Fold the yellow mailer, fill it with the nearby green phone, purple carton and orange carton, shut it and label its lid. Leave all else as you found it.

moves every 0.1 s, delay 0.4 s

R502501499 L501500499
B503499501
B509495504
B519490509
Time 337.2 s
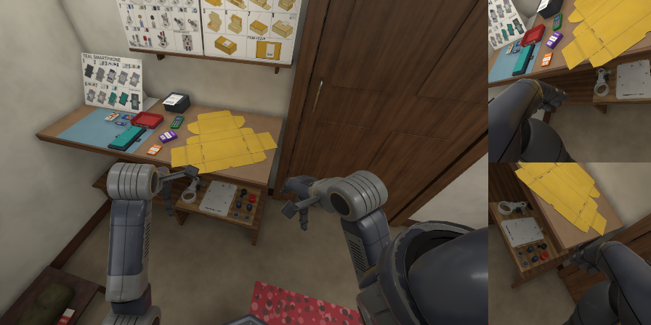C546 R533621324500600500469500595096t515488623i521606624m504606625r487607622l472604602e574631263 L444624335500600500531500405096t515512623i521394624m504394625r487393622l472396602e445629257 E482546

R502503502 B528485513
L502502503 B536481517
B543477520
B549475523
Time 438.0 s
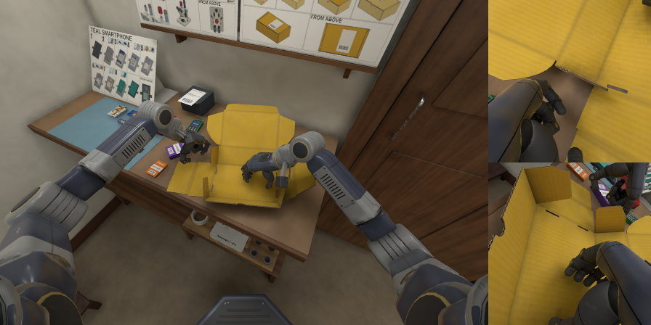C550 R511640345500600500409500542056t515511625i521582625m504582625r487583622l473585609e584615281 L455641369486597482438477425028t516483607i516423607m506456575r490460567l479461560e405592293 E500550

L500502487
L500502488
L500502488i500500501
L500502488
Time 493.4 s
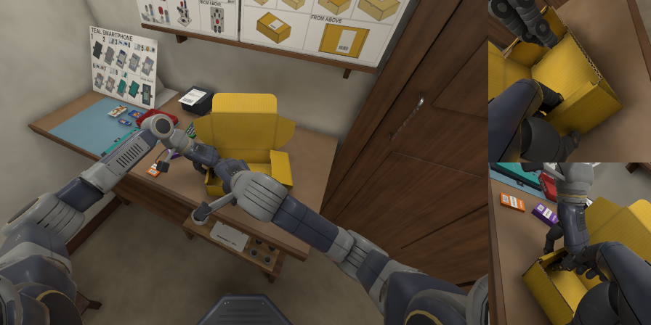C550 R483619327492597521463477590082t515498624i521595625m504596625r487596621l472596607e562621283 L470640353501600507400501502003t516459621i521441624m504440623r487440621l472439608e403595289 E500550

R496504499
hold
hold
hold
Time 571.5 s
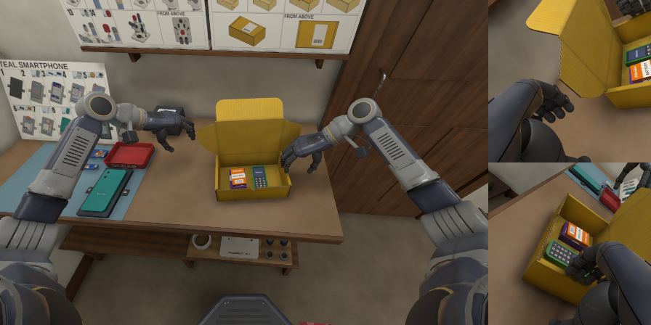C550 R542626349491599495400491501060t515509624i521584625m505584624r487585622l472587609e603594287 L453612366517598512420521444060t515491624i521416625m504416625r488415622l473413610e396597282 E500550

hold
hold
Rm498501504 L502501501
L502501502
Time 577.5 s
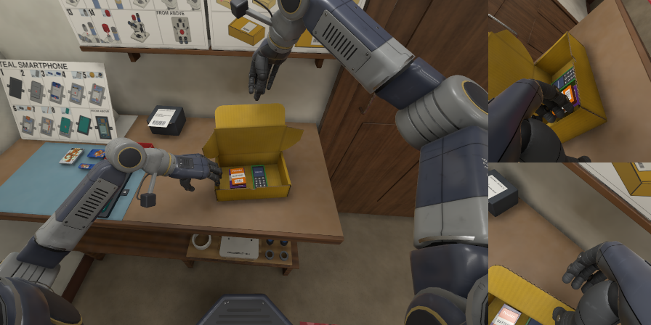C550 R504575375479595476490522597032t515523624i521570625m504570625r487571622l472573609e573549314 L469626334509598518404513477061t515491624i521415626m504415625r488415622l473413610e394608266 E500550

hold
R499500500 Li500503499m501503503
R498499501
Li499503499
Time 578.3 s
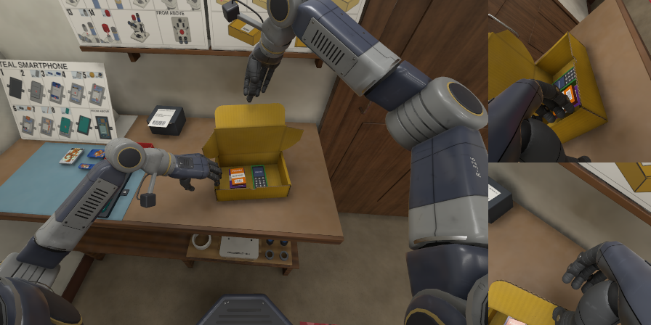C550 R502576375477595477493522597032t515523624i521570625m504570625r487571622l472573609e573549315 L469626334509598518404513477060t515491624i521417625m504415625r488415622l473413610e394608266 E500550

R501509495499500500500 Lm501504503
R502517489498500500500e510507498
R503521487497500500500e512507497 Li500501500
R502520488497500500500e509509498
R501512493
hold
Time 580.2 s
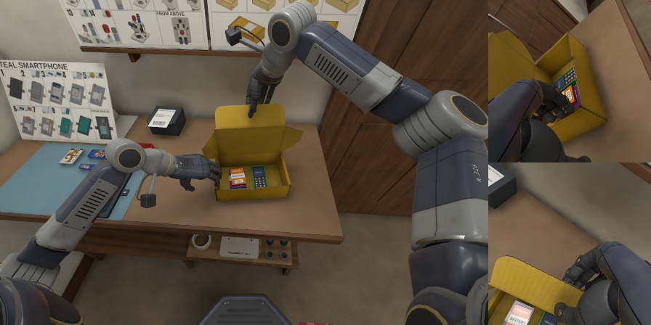C550 R503585369478594473493526596016t515530624i521561625m504561625r487557622l472561609e578554313 L469627334509598518404513477060t515491624i521416625m504415625r488415622l473413610e394608266 E500550

Rt500504500i500495500m500495500 Li500499500
Rt500504500i500495500
Rt501506499i500497499m500499500r500497500l500497500
Rt502518493i499491496m501497498 Li501499500
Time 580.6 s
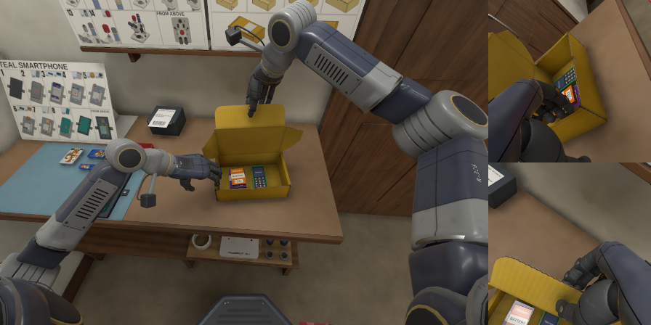C550 R503585369478594473493526596006t515534624i521556625m504555625r487551621l472554609e578554313 L469627334509598518404513477060t515491624i521416625m504415625r488415622l473413610e394608266 E500550

Rt504530485i499486492m501493495l501497499
Rt504532483i499484492m501492495r501495498l502497499
R500501500501501500500t504532484i498483492m500491496r502493497
R500499499508501500500m500491496
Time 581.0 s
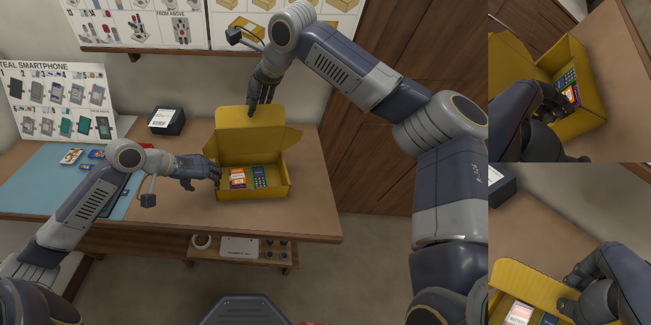C550 R503585369478594473492526596000t515536625i521552626m504551625r487550622l472552610e578554313 L469627334509598518404513477060t515491624i521416625m504415625r488415622l473413610e394608266 E500550

R501498496515501501500t504531485
R501497494518501501500 Li500499500
R501497495519501501500
R501497496519501501500 Lm501506502
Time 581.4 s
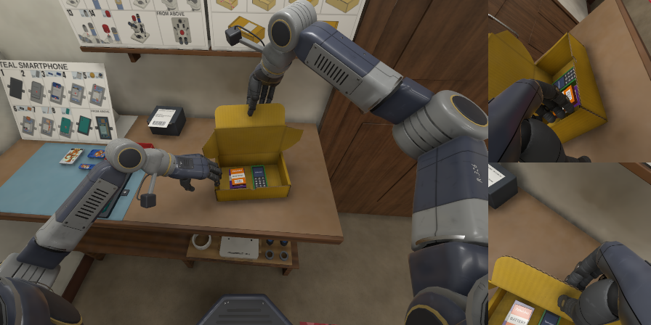C550 R503585369478594475492524597000t515539623i519551625m504551625r487550622l472552610e580554313 L469627334509598518404513477060t515491624i521416625m504415625r488415622l473413610e394608266 E500550

R501497495518500501500e518503490
R501498496518501502500e515503491
R501500498519501502500
R501502500519501501500 Lm501506503
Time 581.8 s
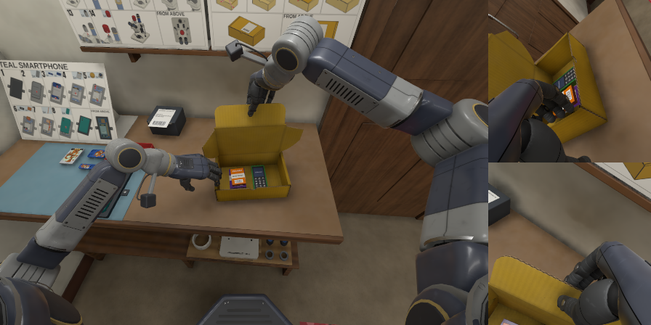C550 R503584368476597498492500600000t515539624i520551625m504550625r488550622l472552610e587556310 L469627334509598518404513477060t515491624i521416625m504415625r488415622l473413610e394608266 E500550

R501505500519501501500
R501508499518501501500
R501512497518501501500 Li500499501
R501515496518502502500e505531492
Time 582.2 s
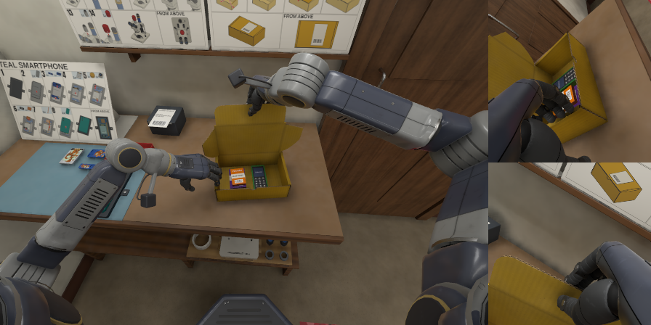C550 R504583367473592529492468594000t516539624i520551625m504550625r488549622l472552610e595560305 L469627334509598518404513477060t515491624i521416625m504415625r488415622l473413610e394608266 E500550

R501518495517502502500 Lm502507502
R501519495517501501500 Li500499500
R502520496517501502500
R502521497517501502500t503530484r501492496e499539483 Lm502508502
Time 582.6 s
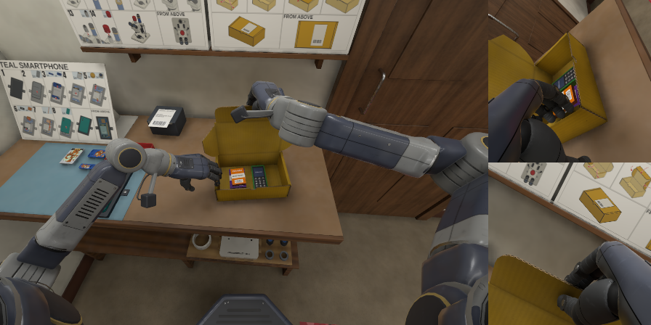C550 R504583367471579555493441581000t516539623i520552625m504551625r488550622l472552610e598571302 L469627335509598519404513477061t515491624i521415626m504415625r488415622l473413610e394608267 E500550

R501522498517502502500e497535484
R501523499517502502500e496533484
R502524501517501502500t503532484i500486493l500499499e495528485
R501527504516500502500e493523489 Li500499499
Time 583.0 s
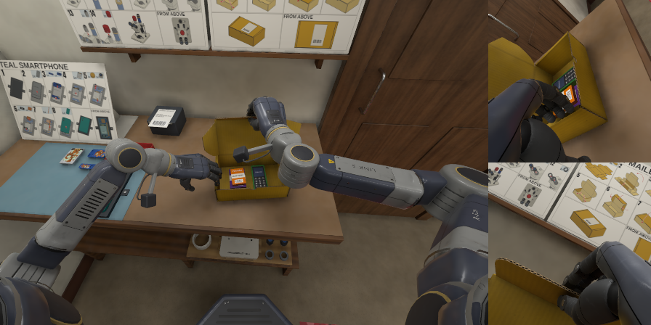C550 R504588364469559575495421561000t515539624i520550625m504551625r488551622l473550609e599587296 L469627335509598519404513477061t515491624i521415626m504415625r488415622l473413610e394608267 E500550

R501529506514500502500t502525489i501489495m501493496r502493497l500499500e491518494
R501518503502500501500t501508497i503495498m500496498r501497499 Lm502509502
R502504499490500500500t501499500i501499500m500498499r500498499l501500500
R502496496486500500500t501497500i499500499m500499499r500499499l500502500
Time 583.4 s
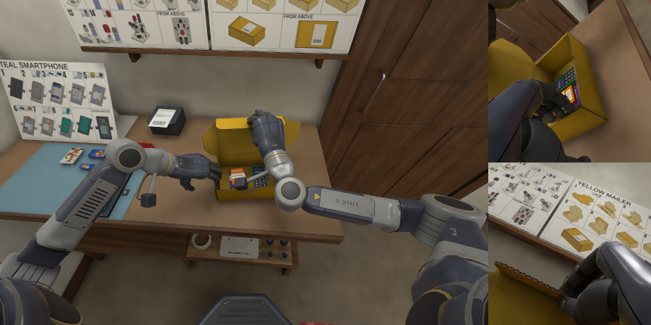C550 R504593363469534589497406534000t514538624i518550624m504552625r487552623l472550609e597598290 L469627335509598519404513476061t515491624i521415626m504414625r488415622l473413610e394608267 E500550

R501493495486500500500t501497500i499502499m500501499r500501499l500503500 Li500500501
R501495498t500497499i500503499m500503499r500503499l499504500
R502498497495501500500t500496500i501507500m500507500r500506500l500509500 Li500501500
R507492481491501499500t500489500i502517500m500515499r501515499l499516500e509493496
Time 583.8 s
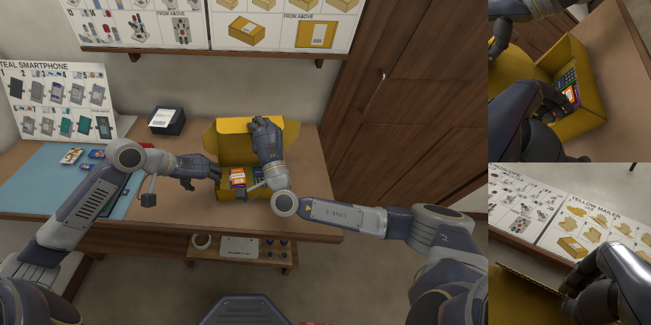C550 R504595362469530590497405531003t514536624i519553625m504555626r486555623l473551609e597599288 L469626335509598519404513476061t515491624i521415625m504415625r488415622l473413610e394608267 E500550

R511484466486500499500t500482501i502526500m501520499r500526498l500520500e515487494 Lm501508502
R508488474490500499500t500478501i501526500m500519500r502525498l500523500
R502497491496500499500t500485500i500514500m500515500r501514499
Rm500508501r500504500l501508500
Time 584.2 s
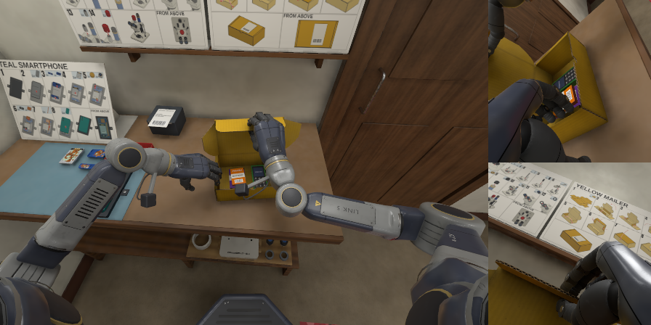C550 R505592359469541586497410543013t515532624i520559625m504560625r486560623l472558609e600597287 L469626334509598518404513477060t515491624i521415625m504415625r488415622l473413610e394608266 E500550

Ri500499501l501505499
Li500500501
hold
R503498499496500499500
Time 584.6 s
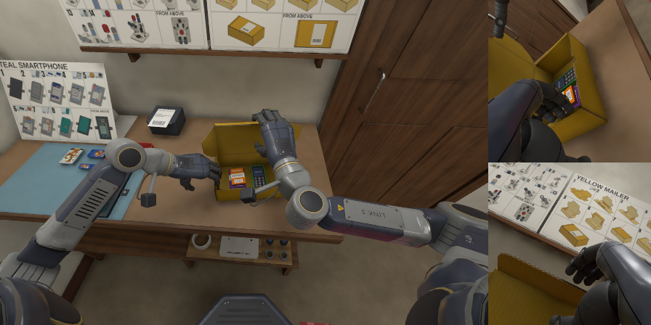C550 R508588350470552580496415553059t515510624i521585625m504583625r488585621l472583610e602594287 L469626334509598518404513476060t515491624i521416625m504416625r488415622l473413610e394608267 E500550

R509495496489501496500 Li501500500
R514493493484501494500
R515492492482501493500e510466508 Lm501507503
R514492493482501493500e509463509
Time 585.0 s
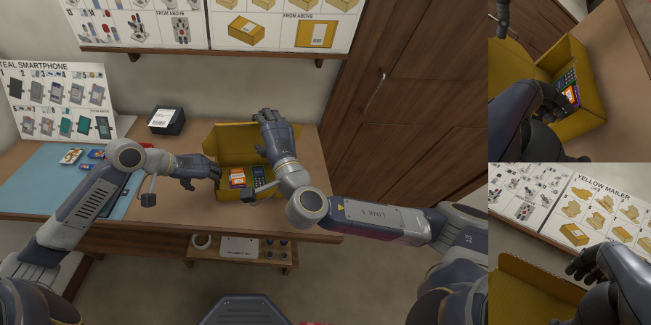C550 R508589350470552580496416554060t515509624i521584626m504585625r487585621l473587609e603593287 L469626334509598518404513477060t515491624i521416626m504416625r488415622l473413610e394608267 E500550

R513493493482501493500e507464507
R514494493482502493500e506467505
R514494492482502493500e504469504 Lm502506502
R514494493482501494500e503473501
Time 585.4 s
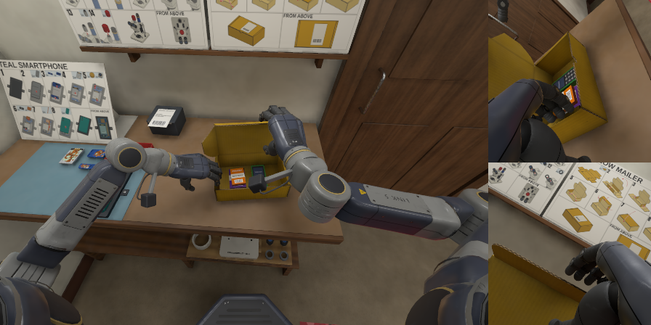C550 R514586346477572565490431572060t515509624i521584626m504585625r487585621l473587609e607580290 L469626334509598518404513477060t515491624i521416626m504416625r488415622l473413610e394608266 E500550

R513494494482500494500e504474499
R513495497484499494500
R514497500486497494500
R514498504488494495500 Li500501499
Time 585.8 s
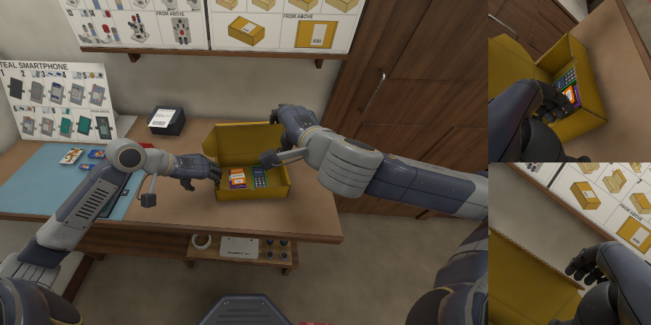C550 R521583342486589544486454588060t515509624i521584626m504585625r487585621l473587609e609566291 L469626334509598519404513477060t515491624i521416626m504416625r488415622l473413610e394608266 E500550

R514499508491491496500 Lm501506502
R514501513493489497500
R513502517496487498500
R514503521498484499500 Lm501505503
